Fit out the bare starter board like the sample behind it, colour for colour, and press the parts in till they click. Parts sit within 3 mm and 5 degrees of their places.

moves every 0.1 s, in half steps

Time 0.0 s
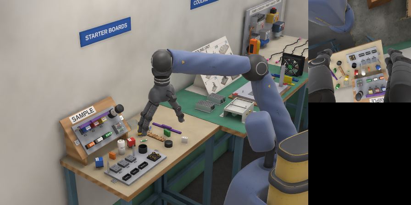C526 R503696595500600499414500450152t500408677i515590678m485590678e604657647

R501498497
R502496499
R502492499e498494501
R502486499e500486500
R501478497e500478500
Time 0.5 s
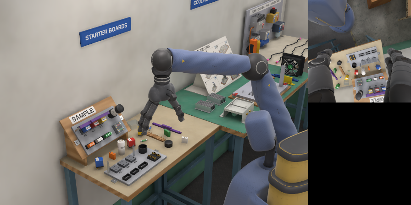C526 R503694595500600499414500450152t500408677i515590678m485590678e604656648

R501472497e498474501
R501464497e498466501
R501458497e498460501
R502452499e499458503
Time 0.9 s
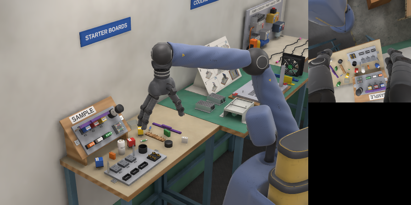C526 R503687595500600499414500450152t500408677i515590678m485590678e604649648

R502448499e496460506
R502448499e496460506
R501450497e497458503
R501452497e498458501
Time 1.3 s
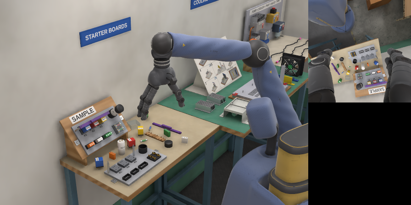C526 R503677595500600500414500450152t500408677i515590678m485590678e604640648

R501454497e498458501
R501456497e498458501
R501456497e499458503
R503458497e498458501
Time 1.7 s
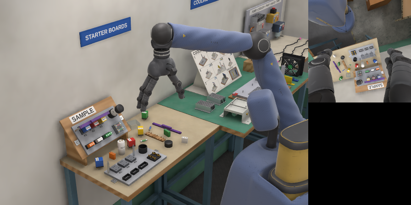C526 R502668595500600499414500450152t500408677i515590678m485590678e604631648

R504456498e499458503
R502458499e500458500
R502458499e500458500
R501460497e498458501
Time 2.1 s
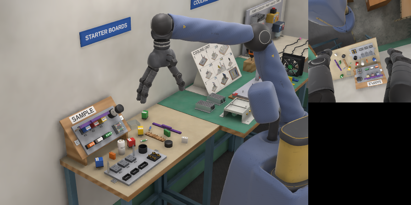C526 R503659595500600500414500450152t500408677i515590678m485590678e604623648

R501454497e499458503
R501454497e499458503
R501456497e499458503
R501458497e498458501
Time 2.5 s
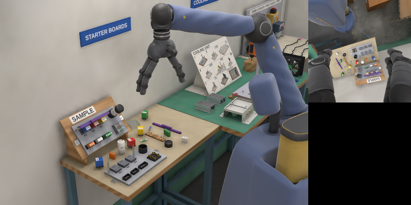C526 R503650595500600499414500450152t500408677i515590678m485590678e604614648

R501458497e500458500
R504456498e501458502
R504452498e499458503
R502452499e497458503
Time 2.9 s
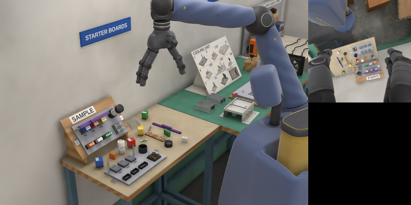C526 R503641595500600500414500450152t500408677i515590678m485590678e604605648

R501456497e498458501
R501460497e498458501
R501456497e498458501
R501454497e499458503
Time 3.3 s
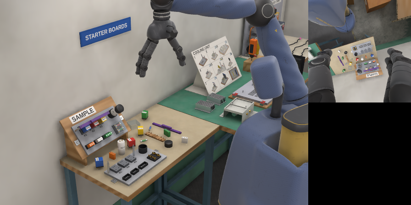C526 R503632595500600500414500450152t500408677i515590678m485590678e604596648

R503454497e499458503
R504456498e499458503
R502456499e499458503
R501456497e498458501
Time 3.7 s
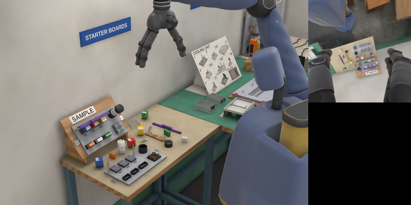C526 R503623595500600499414500450152t500408677i515590678m485590678e604587648

R501456497e498458501
R501456497e498458501
R501454497e499458503
R503454497e499458503
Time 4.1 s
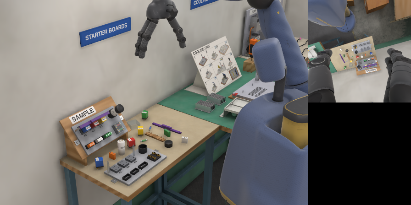C526 R502614595500600499414500450152t500408677i515590678m485590678e604578648

R504456498e499458503
R502456499e499458503
R501458497e498458501
R501456497e498458501
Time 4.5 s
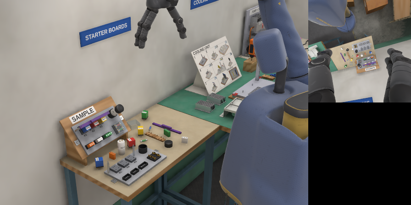C526 R503606595500600499414500450152t500408677i515590678m485590678e604569648

R503456497e500458500
R503460497e500458500
R501468497e500456496
R502476499e501466497
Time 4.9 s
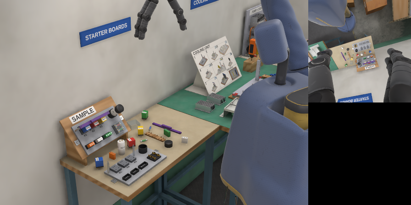C526 R503598595500600499414500450152t500408677i515590678m485590678e604560648

R502482499e500480500
Re499494503
R501492497
hold
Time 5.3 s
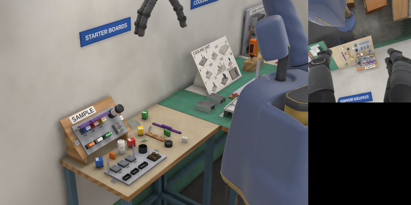C526 R503596595500600499414500450152t500408677i515590678m485590678e604557647

hold
hold
Re507496495
Re519486479
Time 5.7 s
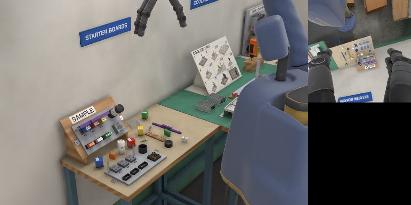C526 R502596595500600500414500450152t500408677i515590678m485590678e605557647

R503498497e532480467
Re537480465
Re536484467
Re534484468
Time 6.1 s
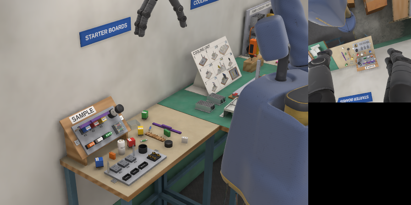C526 R503596595501600500414500450152t500408677i515590678m485590678e612553640

Re531486472
hold
hold
hold
hold
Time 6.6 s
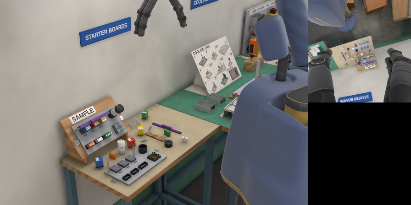C526 R503596595500600499414500450152t500408677i515590678m485590678e616552637

B500500506
R503498497 B500500519
B500500536
B500500550
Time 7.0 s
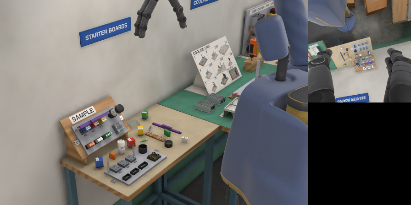C526 R503596589500600499416500445152t500408677i515590678m485590678e613551636

B500500562
B500500569
B500500573
B500500572
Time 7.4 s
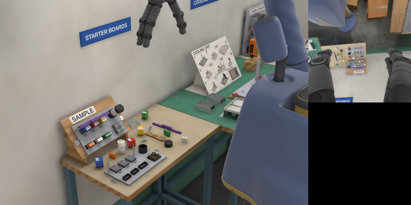C526 R504596566500600500428500430152t500408677i515590678m485590678e604551633

B500500567
B500500558
B500500545
B500500529
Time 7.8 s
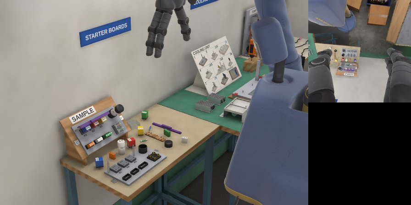C526 R509596546500600500441500419152t500408677i515590678m485590678e596551629

B500500513
hold
hold
hold
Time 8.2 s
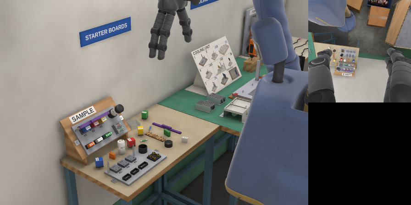C526 R510596543500600500443500418152t500408677i515590678m485590678e595551628

hold
hold
hold
R503498501500504500500
R502498504497510499500
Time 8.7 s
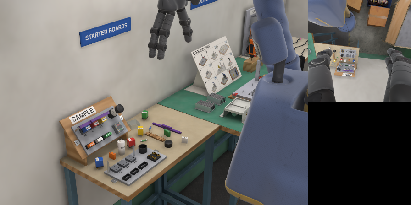C526 R510596543501600499441500419152t500408677i515590678m485590678e595551629

R499496509497518499500
R497494514497524497500
R496494517494532496500
R494494522491540495500
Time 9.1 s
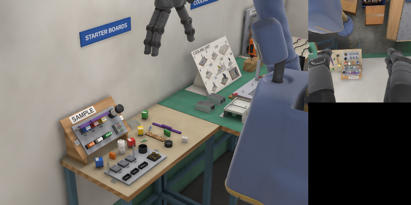C526 R509595547503600496427499432152t500408677i515590678m485590678e596551632

R492494527491546495500
R489494531493552494500
R487494536491558493500
R485496541490566491500
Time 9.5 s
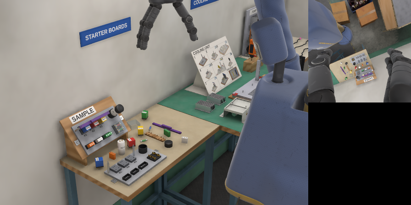C526 R506594553505599488406500466152t500408677i515590678m485590678e598550639

R480496550489572489500
R476498556489576489500
R472498562488580488500
R471502569489586485500
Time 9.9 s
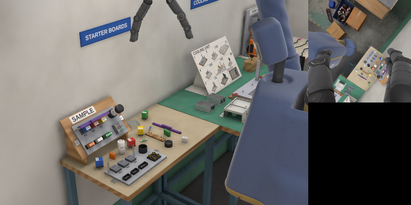C526 R500594566505597477403510521152t500408677i515590678m485590678e602548651

R468506579489590485500
R465510586489594485500
R465516597490596482500
R466522605490598481500e531502569
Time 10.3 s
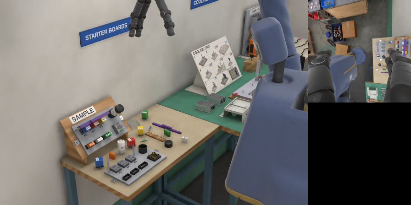C526 R493597585499595468440525576152t500408677i515590678m485590678e608548664

R468526614490600481500e532506571
R472532623491602480500e534506566
R477538629492602477500e535508561
R483544633492602477500e533510562
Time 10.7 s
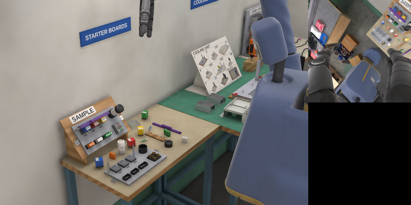C526 R486605612490593465511536593152t500408677i515590678m485590678e614550680

R491550638494602476500e535512561
R502556643496600476500e534512560
R511560645496598476500e535514557
R520564644499596477500e533516553
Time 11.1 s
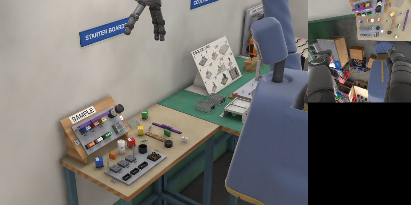C526 R487617643483594470575533558152t500408677i515590678m485590678e621554695

R529566640501592476500e532518550
R537566634501590478500e531518548
R546566630501586478500e530518546
R554564623504582479500e528516540
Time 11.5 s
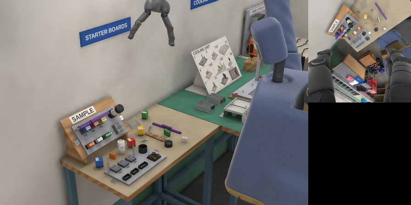C526 R495632672482596479598518500152t500408677i515590678m485590678e628559708

R559562614506576478500e524516537
R563560604506572478500e521516535
R563556593507566480500e520516531
R563550582507560482500e518516527
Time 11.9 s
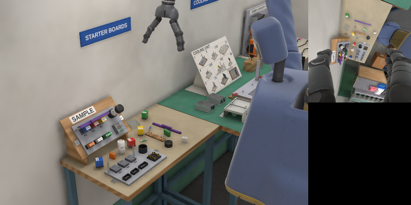C526 R508644695488599489587506452152t500408677i515590678m485590678e633563717

R561544572508554483500e515516526
R559538562509548485500e512514523
R552532552507540486500e510512519
R547528543506534489500e506510515
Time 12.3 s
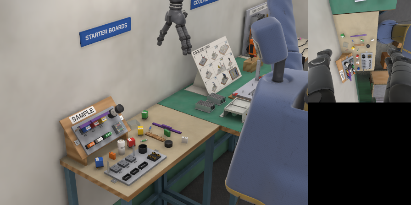C526 R520653708495600496567501425152t500408677i515590678m485590678e638567723

R540522533506528489500e505508511
R532514524505520491500e502506510
R521510515504514494500e500506506
R513506505503508497500e500504504
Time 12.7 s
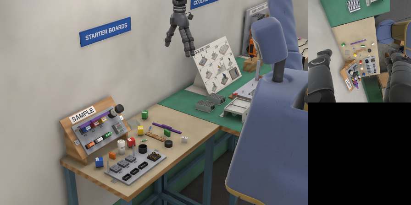C526 R526657714499600499555500417152t500408677i515590678m485590678e639568726

R506500500e496502502
R501496497502500499500
hold
R500498496
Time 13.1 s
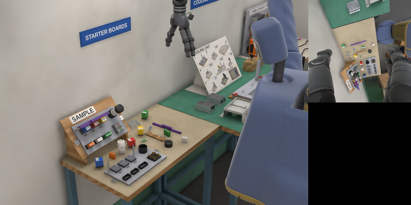C526 R526657714500600500555500416152t500408677i515590678m485590678e639568725

hold
hold
R500496494
R501494491
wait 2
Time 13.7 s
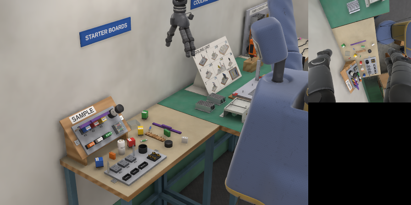C526 R526656714500600500555500416152t500408677i515590678m485590678e639568725

hold
R501480497t500505500i500495500m500495500
R498462496t500512500i500488500m500488500
R489456489500504500500i500489500m500489500
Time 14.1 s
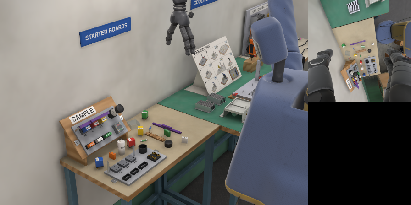C526 R526653714500600500555500416148t500414677i515584679m485584679e639567723

R476468484500508500500t500510499i500490499m500490499
R458496477500514500500t500508499i500489499m500490499
R438522472500518500500t500507500i500489500m500489500
R421548466499522498500t500506500i500488500m500488500e419518513
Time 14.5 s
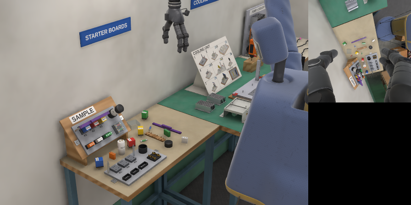C526 R518651710500600500547500412122t500426676i515570678m485570678e630566721

R409564460498526501500t500506500i500487500m500487500e406526518
R408576456498528501500t500507500i500488500m500488500e402536524
R410584456498528501500t500508500i500488500m500488500e401544529
R414592460499526503500t500509500i500488500m500488500e401550529
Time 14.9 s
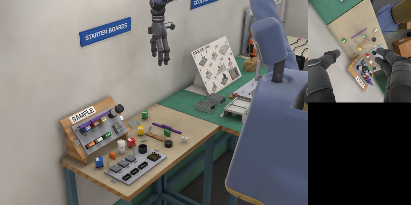C526 R499667702501600499529498404099t500434677i515556678m485556678e609572723

R419598463499524503500t500509500i500488500m500488500e406554529
R430604467499522503500t500509500i500488500m500488500e413560530
R439612469499518503500t500509500i500488500m500488500e418564532
R451620477499514503500t500509500i500489500m500489500e428568535
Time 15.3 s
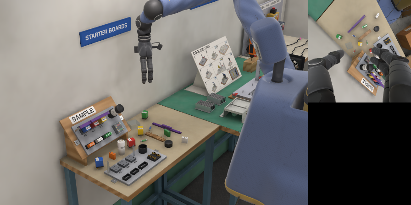C526 R484689695501600498514498401074t500445677i515542678m485542678e590583728

R464624482499512503500t500511500i500495500m500495500e435570536
R477628486499508503500t500512500i500496500m500496500e445572539
R485630489499504503500t500512500e449574539
R491632495499502503500t500503500i500497500m500497500e453574537
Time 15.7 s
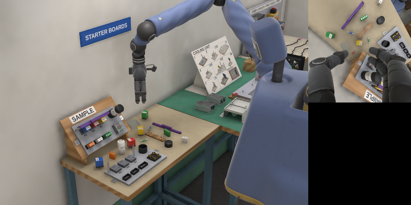C526 R477716692501600498508498400054t500458677i515535678m485535678e577596734

R497630497t500513497i500488497m500487497e456574534
R499618498t500502500i500499500m500499500e462570529
R499600498t500513497i500492498m500492498e467562525
R501572497t500499501i500506501m500506501e475548517
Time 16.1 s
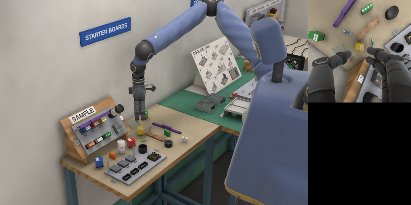C526 R477741692501600497507497400041t500466676i515529677m485529677e568610739

R501546497e483532511
R501522497
R501504497
R501498497
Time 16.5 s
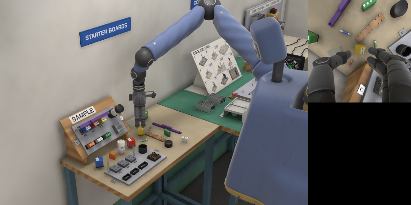C526 R477748692500600497507497400046t500465676i515534678m485534678e567613740

hold
R501498497500502500500
hold
R500508496
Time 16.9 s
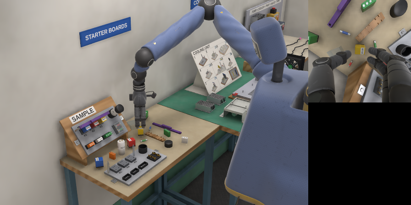C526 R477748692500600497507497400046t500465676i515534678m485534678e567614740

R502528495
R502542495502500499500
R503542497
R500528496
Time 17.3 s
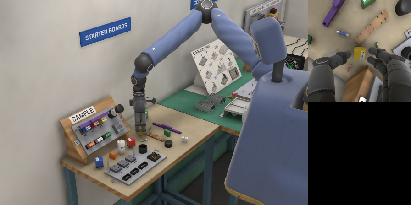C526 R477756692500600498507498400046t500465676i515534678m485534678e564618741

hold
R501500497
hold
Rt500504500i500496500m500496500
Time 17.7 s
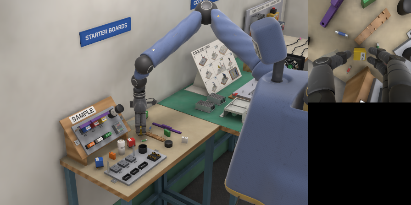C526 R477757692500600498507498400046t500465676i515534678m485534678e563619741

hold
Rt500504500
Rt500504500i500496500m500496500
Rt500504500i500496500m500496500
Rt500504500m500496500
Rt500504500i500496500m500496500
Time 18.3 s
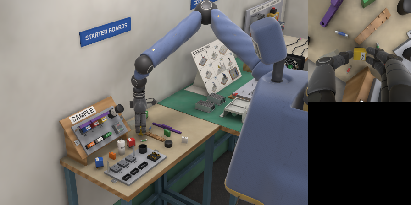C526 R477757692500600498507498400033t500472676i515528678m485527678e563619741

Rt500499500i500496500m500501500
Rt500512496i500491498m500491498
Rt500526489i500481493m500480493
Rt500537482i500473489m500472489
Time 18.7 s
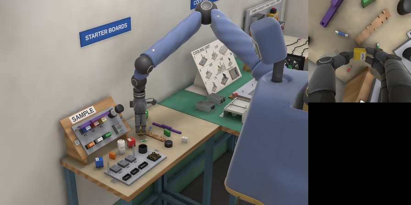C526 R477757692500600498507498400029t500474676i515526677m485526677e563619741

hold
Rt500535483i500472489m500472489
hold
hold
R501478497e505488496
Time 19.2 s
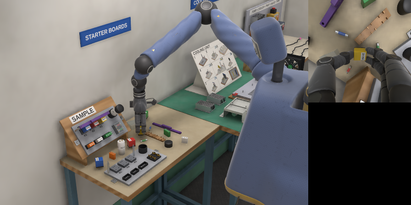C526 R477757692500600498507498400028t500475675i515526677m485526677e563619741

R500458496e512476493
R503434486500494500500e516464487
R504422472500488500500e514458481
R504420444499476498500e504452468
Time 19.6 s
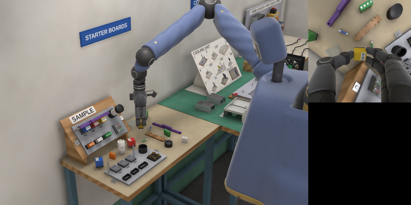C526 R478743688500600498512498401028t500475675i515526677m485526677e567612739

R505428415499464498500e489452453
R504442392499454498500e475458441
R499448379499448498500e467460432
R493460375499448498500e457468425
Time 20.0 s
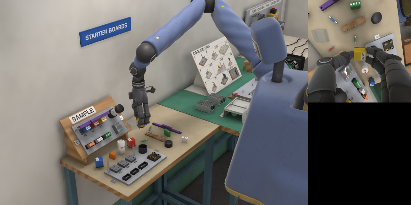C526 R478732666502600498545497411028t500475675i515526677m485526677e563601727

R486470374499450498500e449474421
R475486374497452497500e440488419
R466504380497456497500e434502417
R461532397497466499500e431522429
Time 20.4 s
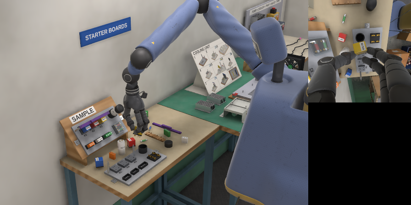C526 R473731641505600498571495430000t500494668i515514674m485508671e551597708

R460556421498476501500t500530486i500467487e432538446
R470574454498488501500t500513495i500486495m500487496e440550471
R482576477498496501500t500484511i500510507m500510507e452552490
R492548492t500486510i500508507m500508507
